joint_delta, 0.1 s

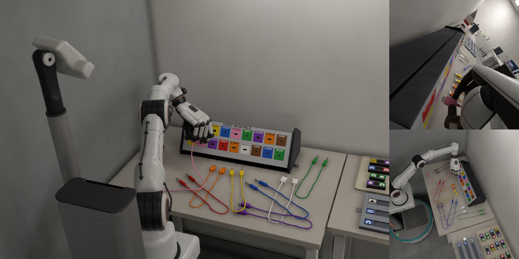R joints -20 56 49 -74 124 70, 706 105 87, -18 -1 -98, -9 -100 3, 7, tips 25 45 155, 26 81 157, 9 64 89, -15 61 79, -31 59 71. Torso joints 442. Base. Camera -923 -628 1178, 79 36 -50, 38 -92 -7

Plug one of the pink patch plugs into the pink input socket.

R501508488497505496493t501514494i503485491m500500500r500500499l500500500 B500500500
